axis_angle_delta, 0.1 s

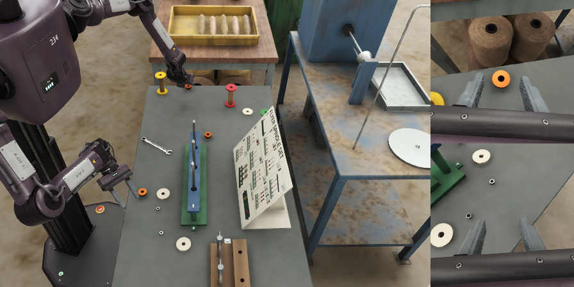R 312 -58 85, 61 -34 -71, -48 -88 0, 48. L 265 701 64, -2 71 -71, 100 4 0, 52. Base. Camera 789 -678 1124, -18 67 -72, 96 27 2

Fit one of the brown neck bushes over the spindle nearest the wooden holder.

right position: -1.0 4.9 -1.0; rotation: -0.16 -0.41 0.90 0.9
left position: 0.1 0.0 0.0
base: 0.0 0.0 0.0
